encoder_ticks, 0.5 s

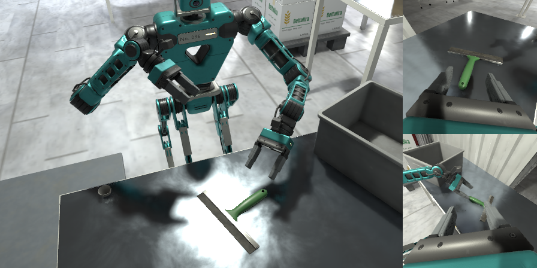R joints 61 49 -29 128 -107 77 3, 460 -125 1097, 63 58 -52, 76 -58 28, 65. L joints 56 24 -49 76 -108 49 -32, 639 37 897, 51 -68 -53, -84 -52 -14, 76. Torso joints 128. Camera 1256 -281 1671, -72 17 -67, 27 96 -6
2740,2602,1714,3499,826,2926,2079,65,2682,2322,1494,2918,825,2603,1682,76,128

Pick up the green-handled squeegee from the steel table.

2740,2602,1715,3499,826,2925,2078,65,2649,2304,1512,2867,843,2559,1710,79,128
